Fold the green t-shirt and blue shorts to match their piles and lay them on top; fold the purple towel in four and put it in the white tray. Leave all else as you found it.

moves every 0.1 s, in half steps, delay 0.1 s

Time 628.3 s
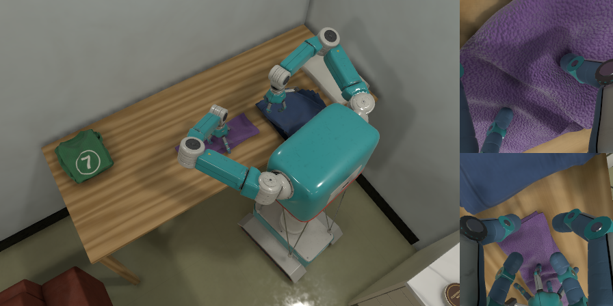C562 R550844488500600500440500420042t500472624i528500623m500528623r472500623e603794536 L488890473500600501586500551066t500537623i592500612m500457623r404500609e462809410

Lt500494500
Lt500494500
Lt500494500
Lt500494500
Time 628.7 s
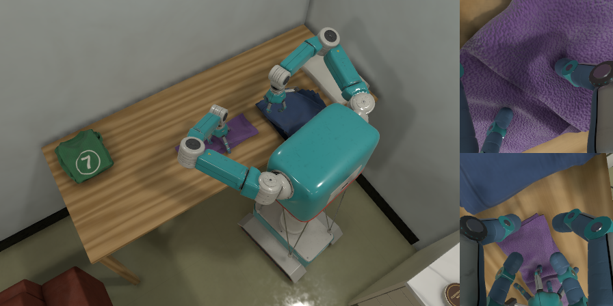C562 R550844488500600500440500420042t500472624i528500623m500528623r472500623e603794536 L488890473500600501586500551061t500530624i592500612m500456623r404500609e462809410

Lt500494500
Lt500494500
Lt500494500
Lt500493500
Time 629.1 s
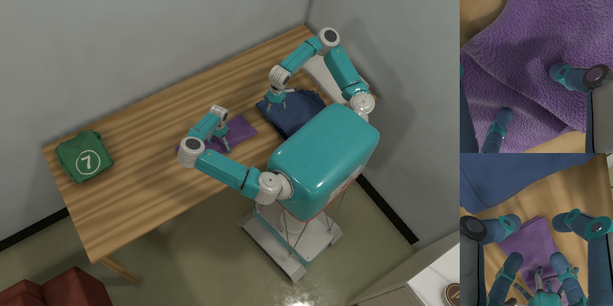C562 R550844488500600500440500420042t500472624i528500623m500528623r472500623e603794536 L488890473500600501586500551055t500524624i592500612m500456623r404500609e462809410

Lt500493499
Lt500493499
Lt500494500
Lt500495500
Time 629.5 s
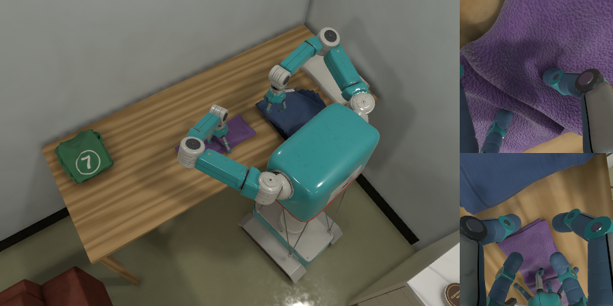C562 R550844488500600500440500420042t500472624i528500623m500528623r472500623e603794536 L488890473500600501586500551047t500517623i592500612m500456623r404500609e462809410

Lt500495500
Lt500494500
Lt500494500
Lt500494500
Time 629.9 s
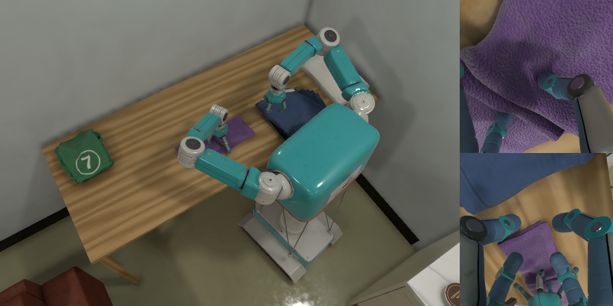C562 R550844488500600500440500420042t500472624i528500623m500528623r472500623e603794536 L488890473500600501586500551041t500511624i592500612m500456623r404500609e462809410

Lt500494500
Lt500494500
Lt500494500
Lt500495499
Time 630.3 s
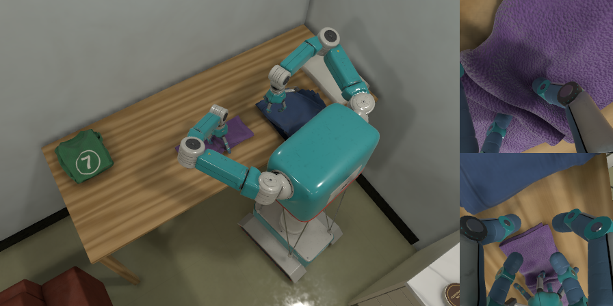C562 R550844488500600500440500420042t500472624i528500623m500528623r472500623e603794536 L488890473500600501586500551034t500504624i592500612m500456624r404500609e462809410

Lt500486491i503500498m500523495r501500501
Lt500476479i500500499m500542483r503500503
Lt500471470i497500502m500551470r506500505
Lt500477477i495500504m500542473r507500505
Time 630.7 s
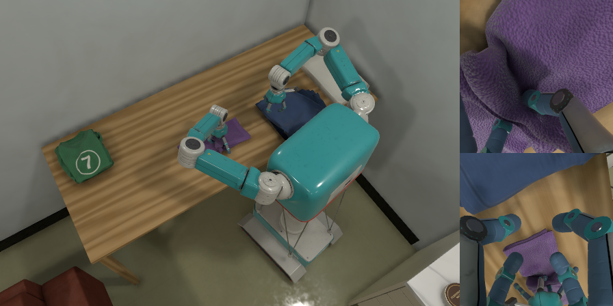C562 R550844488500600500440500420042t500472624i528500623m500528623r472500623e603794536 L487890473500600500586500551009t500491617i592500612m500469621r406500611e462809410

Lt500478479i495500504m500541475r506500504
Li494500504r505500504
Li494500504r506500504
Lt500479478i494500504m500542474
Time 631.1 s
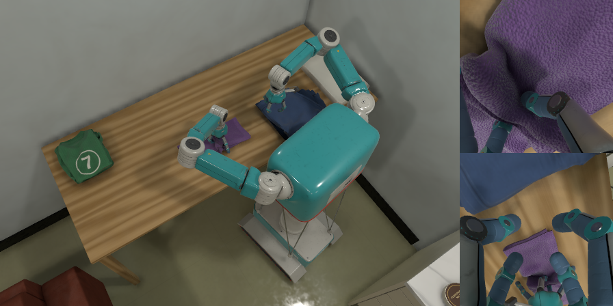C562 R550844488500600500440500420042t500472624i528500623m500528623r472500623e603794536 L488890473500600500586500551007t500490617i586500616m500469621r413500616e462809410

Li494500503m500542473
Li495500503r503500502
Lr503500502
Li496500502
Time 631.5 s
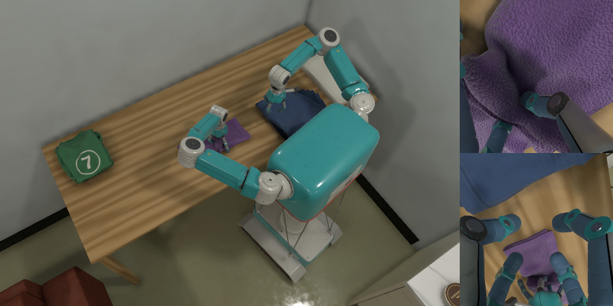C562 R550844488500600500440500420042t500472624i528500623m500528623r472500623e603794536 L488890473500600500586500551007t500490617i580500620m500469621r418500619e462809410

Li498500501r501500500
hold
Li499500500
Lr502500501
Li498500500r504500502
Li498500501
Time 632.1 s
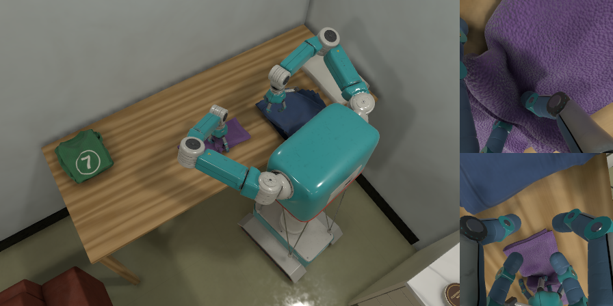C562 R550844488500600500440500420042t500472624i528500623m500528623r472500623e603794536 L488890473500600500586500551007t500490617i577500621m500469621r421500620e462809410

hold
L501502497
Lr501500500
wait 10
L502496499
L500492500
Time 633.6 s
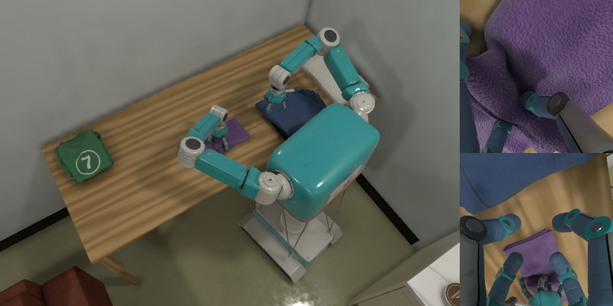C562 R550844488500600500440500420042t500472624i528500623m500528623r472500623e603794536 L488890473500600500586500551007t500490617i575500622m500469621r424500622e462809410

L499486498
L499478498
L502474499
L502474499
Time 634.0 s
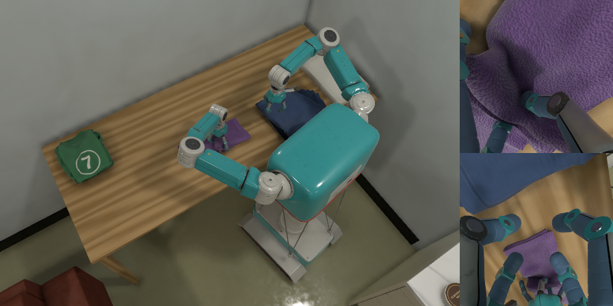C562 R550844488500600500440500420042t500472624i528500623m500528623r472500623e603794536 L487888473500600500586500551007t500490617i575500622m500469621r424500622e462808410

L501474497
L499472498
L499472498
L499472498
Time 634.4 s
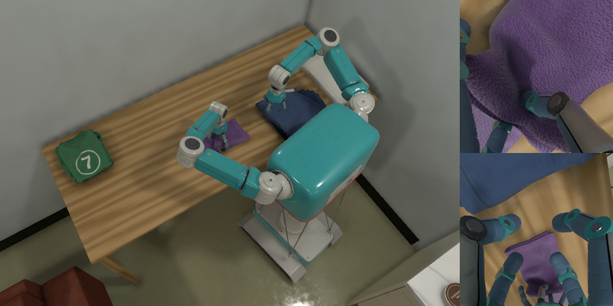C562 R550844488500600500440500420042t500472624i528500623m500528623r472500623e603794536 L487883473500600500586500551007t500490617i575500622m500469621r424500622e462805409

L502474499
L502476499
L502482499
L499486498
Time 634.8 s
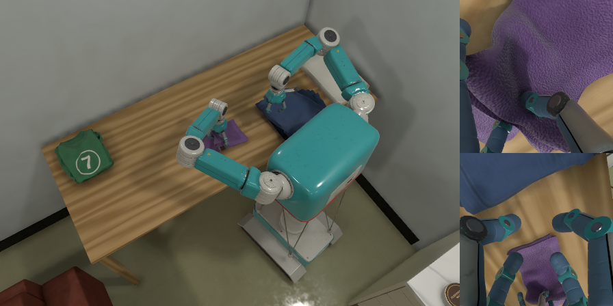C562 R550844488500600500440500420042t500472624i528500623m500528623r472500623e603794536 L487878473500600500586500551007t500490617i575500622m500469621r424500622e462802408

hold
hold
hold
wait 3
L502492499
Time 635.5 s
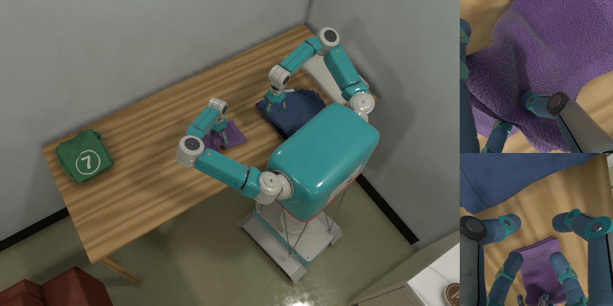C562 R550844488500600500440500420042t500472624i528500623m500528623r472500623e603794536 L487877473500600500586500551007t500490617i575500622m500469621r424500622e462802407

L502488499
L502482499
L502478499
L502472499
